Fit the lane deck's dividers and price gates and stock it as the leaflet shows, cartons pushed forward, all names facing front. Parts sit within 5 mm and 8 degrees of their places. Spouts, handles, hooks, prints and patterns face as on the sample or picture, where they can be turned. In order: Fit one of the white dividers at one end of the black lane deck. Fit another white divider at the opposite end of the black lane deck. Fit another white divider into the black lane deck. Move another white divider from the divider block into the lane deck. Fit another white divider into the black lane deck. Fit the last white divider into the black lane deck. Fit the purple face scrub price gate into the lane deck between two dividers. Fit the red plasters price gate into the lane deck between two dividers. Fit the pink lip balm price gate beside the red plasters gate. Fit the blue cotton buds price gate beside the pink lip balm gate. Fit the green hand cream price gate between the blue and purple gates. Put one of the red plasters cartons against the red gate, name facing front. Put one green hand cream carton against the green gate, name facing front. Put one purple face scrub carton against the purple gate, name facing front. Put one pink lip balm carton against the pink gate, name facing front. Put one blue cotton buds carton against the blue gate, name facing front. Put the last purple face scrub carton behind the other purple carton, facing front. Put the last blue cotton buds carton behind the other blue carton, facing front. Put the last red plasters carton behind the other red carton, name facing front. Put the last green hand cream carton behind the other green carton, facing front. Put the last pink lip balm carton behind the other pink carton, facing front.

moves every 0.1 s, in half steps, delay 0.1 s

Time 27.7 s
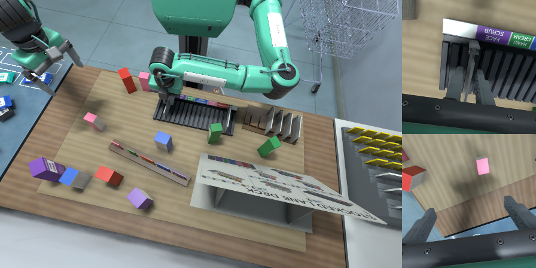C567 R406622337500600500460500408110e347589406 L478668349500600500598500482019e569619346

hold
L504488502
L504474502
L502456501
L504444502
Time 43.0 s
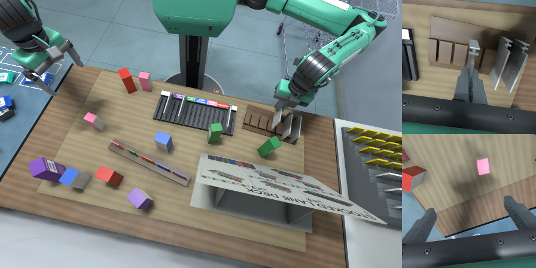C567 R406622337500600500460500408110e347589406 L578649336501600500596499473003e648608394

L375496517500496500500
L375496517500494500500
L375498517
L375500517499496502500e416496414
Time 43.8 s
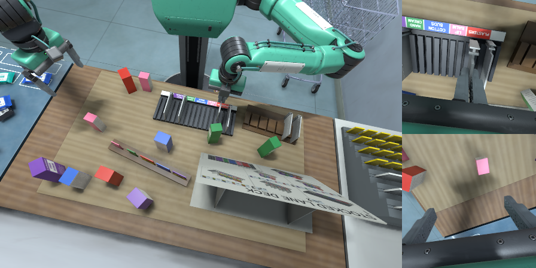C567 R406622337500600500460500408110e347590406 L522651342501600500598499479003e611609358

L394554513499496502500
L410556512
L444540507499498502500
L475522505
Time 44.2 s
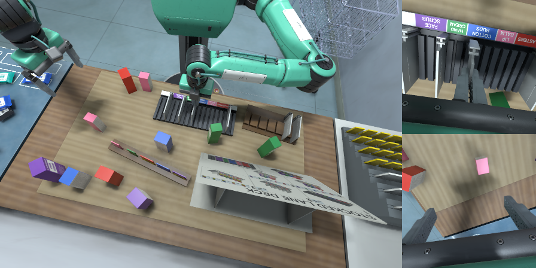C567 R405623337500600500460500408110e347590406 L502662344501600500598499481003e594615350

L494506504
L501502503
hold
hold
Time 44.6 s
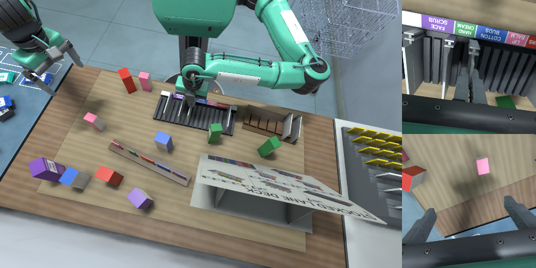C567 R406622337500600500460500408110e347590406 L501664344500600500598500482003e593616350

hold
hold
L505498503
L506498501
Le502496501
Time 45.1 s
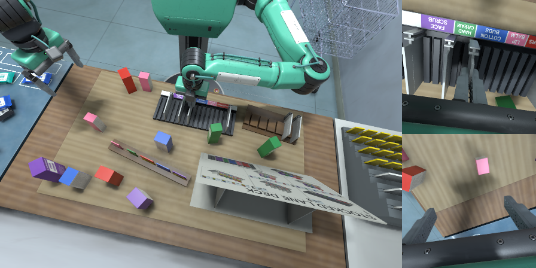C567 R406622337500600500460500408110e347590406 L502664344500600500598500481003e593616350

hold
hold
hold
L503504504
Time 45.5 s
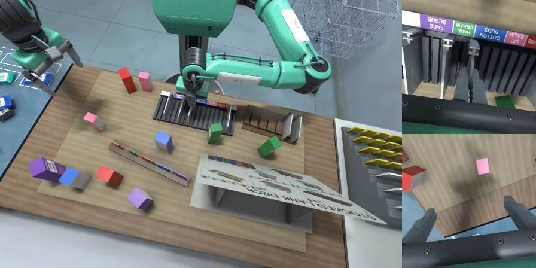C567 R406622337500600500460500408110e347589406 L502664344500600500598500481003e593615350

L503510504
L501514503
L502516501
L502516501
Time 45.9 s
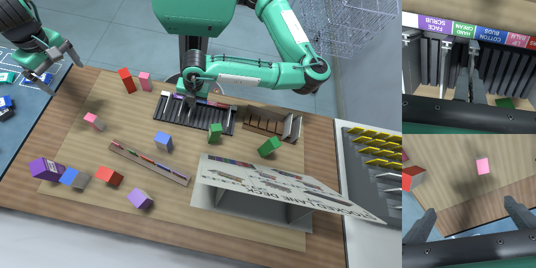C567 R406622337500600500460500408110e347589406 L502666344500600500598500481003e593617350

L501518503
L501518503
L503520504
L503522504
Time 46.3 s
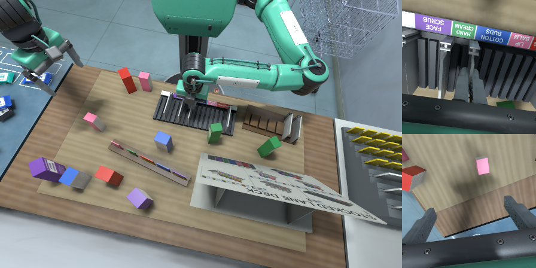C567 R406622337500600500460500408110e347589406 L502668344500600500598500481003e593618350

hold
hold
L503510504
L503502504500500500516
L503500504
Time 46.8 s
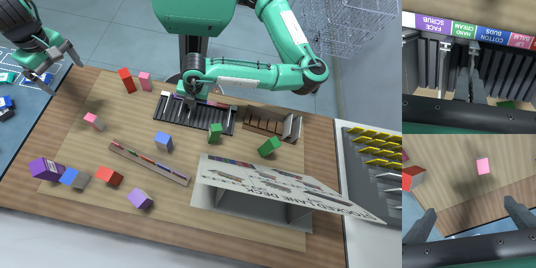C567 R406623337500600500460500408110e347589406 L502668344500600500598500481004e593618350

hold
L501494503
hold
L502498501
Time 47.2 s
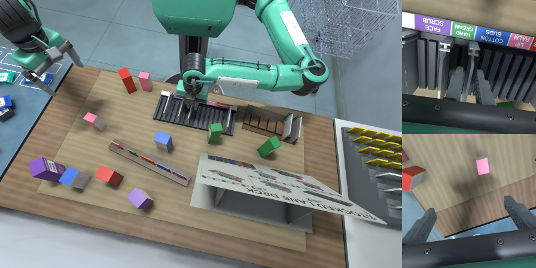C567 R406622337500600500460500408110e347589406 L502668344500600500598500481019e593618350

hold
hold
hold
L501484503
L501470503
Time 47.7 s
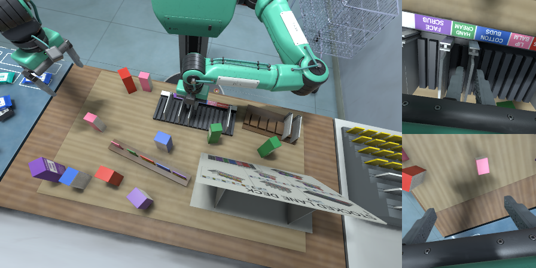C567 R406622337500600500460500408110e347589406 L502667344500600500598500481019e593617350

L504456502
L506452501e501472498
L515466501e508476502
L532486499
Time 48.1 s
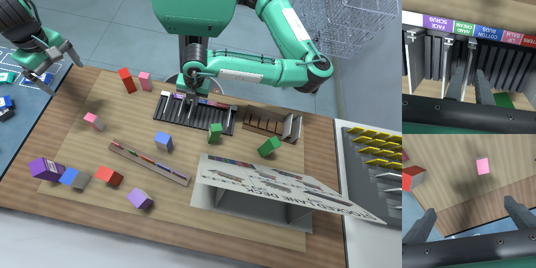C567 R406622337500600500460500408110e347589406 L503659344500600500598500481019e594612350

L569496493500502500500
L603500488
L624500485500504500500
L629498485500506500500
